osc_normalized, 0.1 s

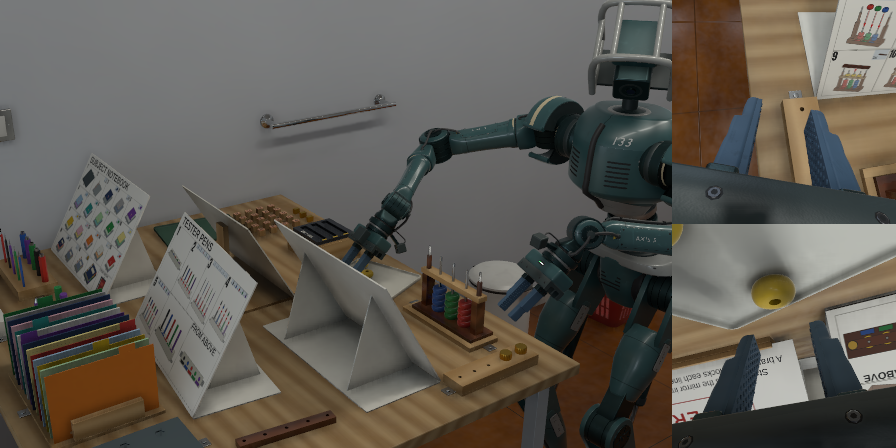R 650 -320 56, 70 -4 -71, 7 100 1, 40. L 651 243 198, 68 -23 -70, -31 -95 1, 35. Base. Camera 1760 1275 994, -52 -77 -38, -83 56 -1

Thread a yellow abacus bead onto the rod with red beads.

[-0.003, -0.001, -0.047, 0.000, 0.000, 0.000, 0.27, 0.000, 0.000, 0.000, 0.000, 0.000, 0.000, 0.37, 0.000, 0.000, 0.000]
